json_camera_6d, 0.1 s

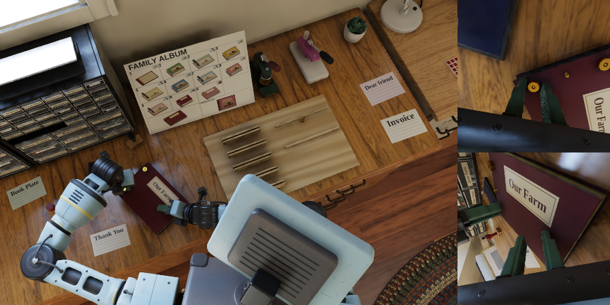R -220 195 1397, -76 0 65, 59 41 70, 24. L -370 125 1429, -1 34 94, 98 -20 9, 23. Base. Camera 1435, 0 -32 -95
{"right": {"position": [-0.220, 0.195, 1.397], "rotation": [0.266, -0.913, 0.310, 0.591, 0.408, 0.696], "gripper": 0.024}, "left": {"position": [-0.370, 0.125, 1.429], "rotation": [-0.218, -0.920, 0.326, 0.976, -0.200, 0.087], "gripper": 0.023}, "base": [0.000, 0.000, 0.000]}

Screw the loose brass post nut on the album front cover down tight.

{"right": {"position": [-0.219, 0.197, 1.402], "rotation": [0.267, -0.912, 0.310, 0.599, 0.409, 0.688], "gripper": 0.026}, "left": {"position": [-0.370, 0.125, 1.430], "rotation": [-0.628, -0.737, 0.252, 0.778, -0.588, 0.220], "gripper": 0.023}, "base": [0.000, 0.000, 0.000]}
